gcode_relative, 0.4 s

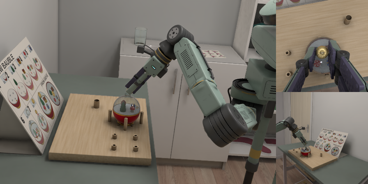R 642 4 169, 59 -2 -80, -12 -99 -6, 23. Camera 618 1220 671, 0 -92 -39, -100 -4 9

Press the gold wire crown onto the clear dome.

G91 G1 X2.9 Y0.0 Z-5.1 A-0.3 B0.3 C-0.1 S12.3
